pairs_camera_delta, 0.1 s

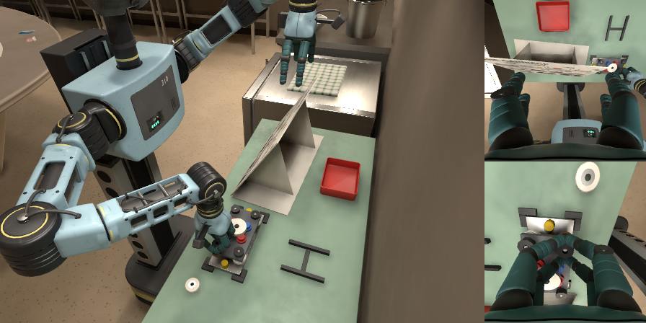R -65 208 774, 5 74 67, -96 -16 24, 0, tips 19 -6 130, 19 6 130, -19 6 131, -19 -6 131. L 136 -229 739, 4 74 67, -37 63 -68, 112, tips 19 66 131, 19 -66 131, -19 -66 131, -19 66 131. Base. Camera 729, -5 -74 -67

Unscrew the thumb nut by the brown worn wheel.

R: position x=+1 y=+0 z=+0 rotation rx=+1.7 ry=+26.8 rz=+24.0 grip=+7 thumb thumb_x=+0 thumb_y=-6 thumb_z=+2 index index_x=+0 index_y=+6 index_z=+1 middle middle_x=+0 middle_y=+5 middle_z=+1 ring ring_x=+0 ring_y=-6 ring_z=+0 | L: position x=+0 y=+0 z=+0 rotation rx=+0.0 ry=+0.1 rz=-0.1 | base forward=+0 left=+0 turn_left=+0.0
